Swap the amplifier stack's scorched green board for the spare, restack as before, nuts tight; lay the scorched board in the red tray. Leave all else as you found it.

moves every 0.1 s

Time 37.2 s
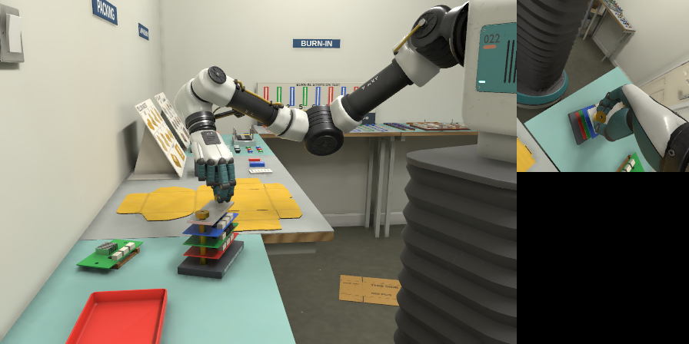C512 R481563481501600500546499411019t515530624i523563625m507564625r490543556l478542551e541533521

R501498499501504500500t500499500i500501500m500501500
R501499500501520501500t500497500i500503500m500503500
R502499501500539501500t500496500i500505500m500505500
R502499501500551501500t500494500i500507500m500506500r500498503l500499503
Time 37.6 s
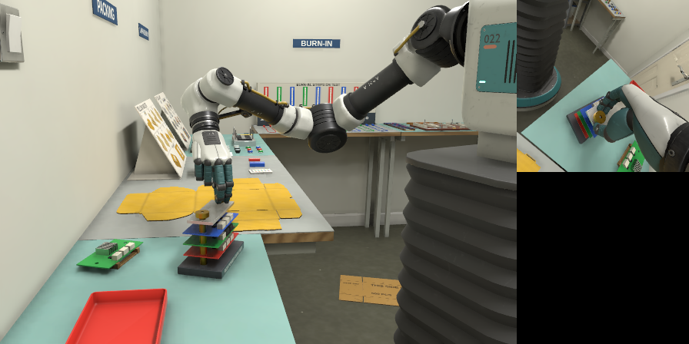C512 R481563481500600501524501403026t515527624i524567626m507568625r490543556l478542551e545531529

R502498501500554500500r500499503
R502498499500551500500r500498506l501498506
R501498498500548501500r500500504l500499503
R501498497499546501500r500500502l500500503
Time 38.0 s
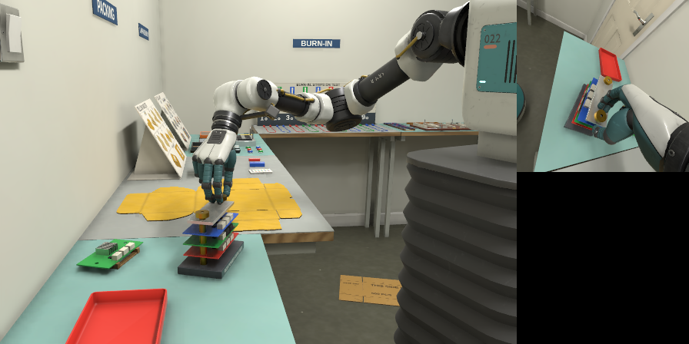C512 R482563482501600501457502410035t515522624i524572626m507572625r490541562l478540556e557522546

R501498497499546501500r500500502l500500502
R501499498500546500500
R500499498500547500500r500500502
R500499498500547500500r500500502l501500501
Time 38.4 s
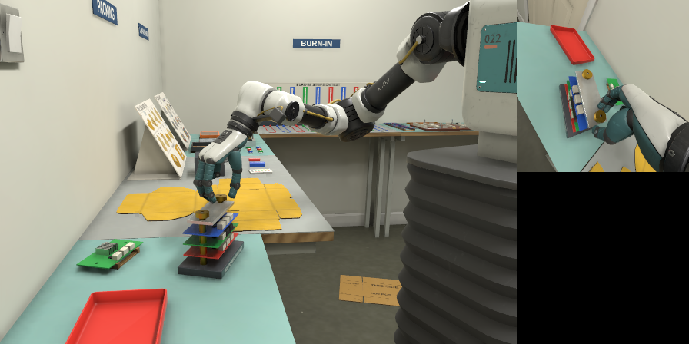C512 R482563481501600500413500451035t515522624i524572626m507572625r490541564l478540558e564532542

R500499498501546501500
R500499499501547500500r500499501
R501500498501548499500r500499501l500499501
R501500498501550499500
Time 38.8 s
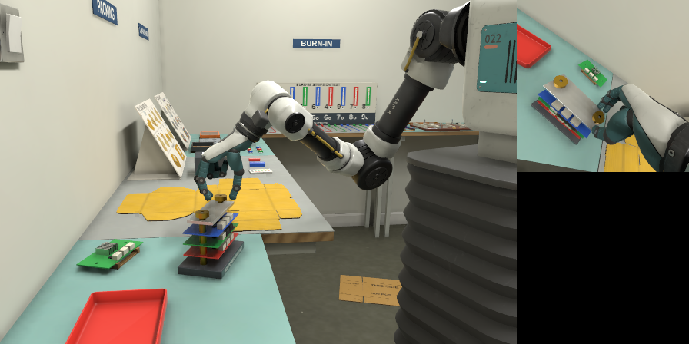C512 R481562481499600499401499511035t515522624i524572626m507572625r490540566l479539559e567555511

R502500497501553499500
R501499498501556499500
R501499497501555498500
R501499497501540499500
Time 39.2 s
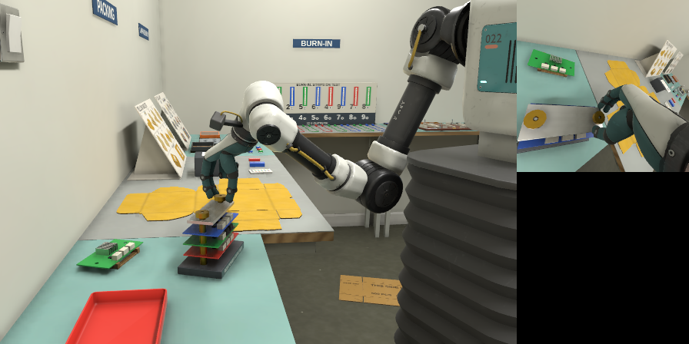C512 R482562481499600500433500574035t515522624i524572626m507572625r490540566l478539560e563558482

R501499498501519499500
hold
hold
hold
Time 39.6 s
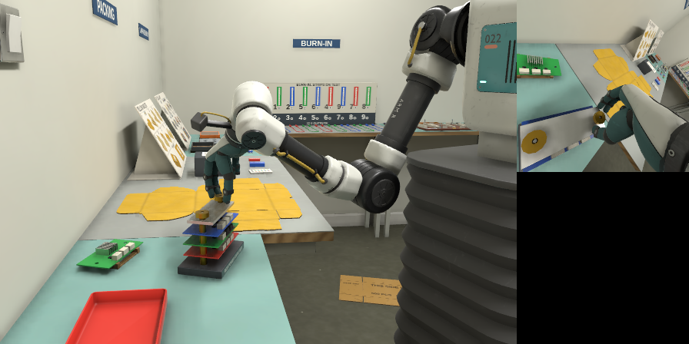C512 R482563481500600500446500584035t515522624i524572626m507572625r490540566l478539560e560557478

Rt500510500i500490500m500490500
Rt500503500i500498500m500499500
Rt500502500i500497500m500498500
Rt500505500i500494500m500495500
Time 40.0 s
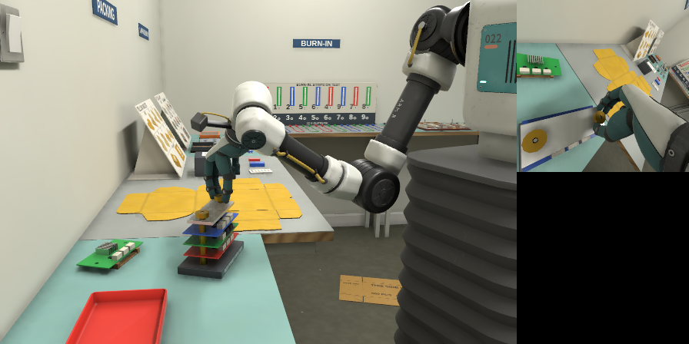C512 R482563481500600500446500584027t515526625i524568626m507568625r490540566l478539560e560557478

Rt500505500i500494500m500495500
Rt500505500i500494500m500494500
Rt500505499i499497499m500498499
Rt501510497i499495498m499496498r500500498l501501498
Rt501516495i499493497m499493496r500500497
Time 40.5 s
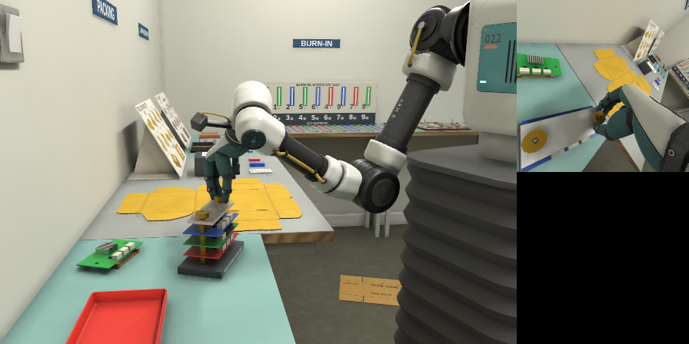C512 R482563481500600500446500584020t515529625i524563626m506564626r490540566l479539559e560557478

Rt501515495r500500497l501501497
R502498499500492500500t501515495i499491497m500492497r500500497
R501498500500473500500t501515496i498491498r500500497l500500498
R501498500499454500500r500500497l500500498
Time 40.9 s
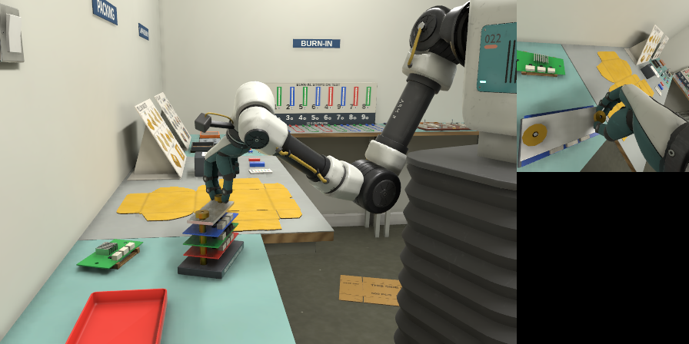C512 R482563481501600500435500576018t516530624i524563625m506564625r490540562l479540556e562558481

R502498500499445500500
R502498500500444500500i499492498m500493498r500501497l500501498
R501498500500447501500
R501498500500450501500t499515495r500501497l500501498
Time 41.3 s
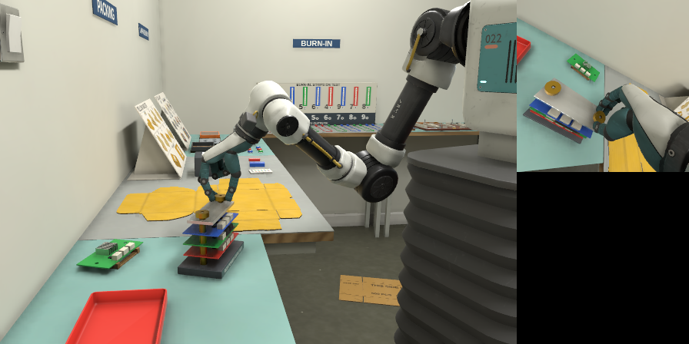C512 R481563481500600501401500514019t517529625i524563626m507563625r490541558l478541553e567556507

R502498499499452500500
R502498499499454499500
R502498499499454499500t498515496r500501499l500501499
R501499499499454499500
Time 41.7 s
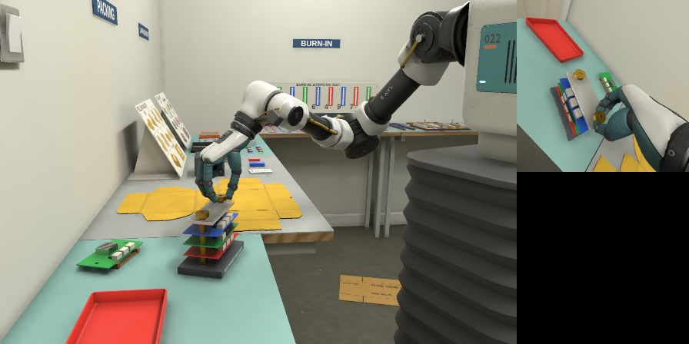C512 R482563481500600501412501453018t516530624i524563626m507564626r490541557l478542552e564535540

R501499499499455499500
R501499500499456499500t500514496r499501499
R500499501499456499500
R500499501499455500500
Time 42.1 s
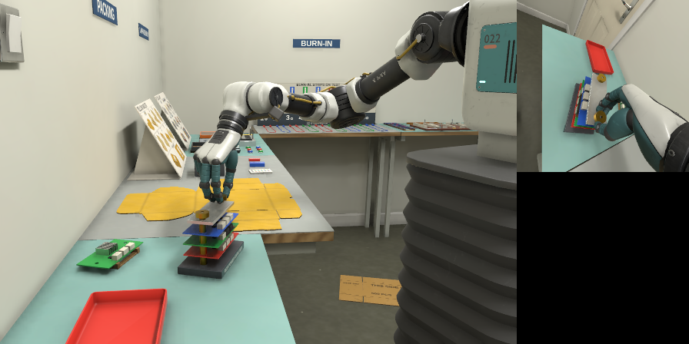C512 R482563481500600501453501412018t515530624i524563626m507565626r490543556l478542551e557521547

R500499500499451500500
R501498500500449500500
R501498499500446499500
R501498499500448499500
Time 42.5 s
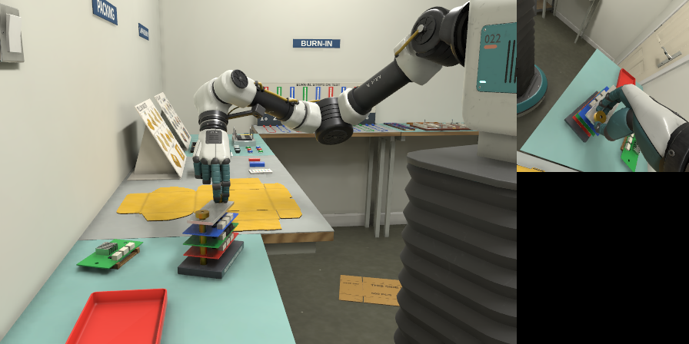C512 R482563481500600500517500401018t514530624i524563626m507565626r490543556l478542551e547530532

R501498499500465499500
hold
hold
hold
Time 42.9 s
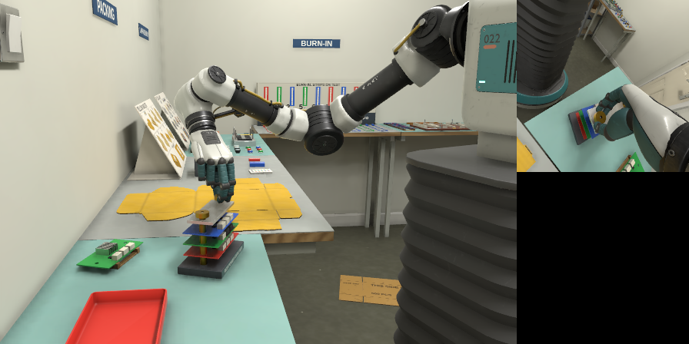C512 R481563481501600500546499411018t515530624i524562626m507564626r490543556l478542551e541533521

hold
Rt501514496
R501498499500501501500t501507499i499496499m500496499
R501498500500506501500t500499500i500501500m500501500
R501499500501524500500t500498500i500503500m500503500
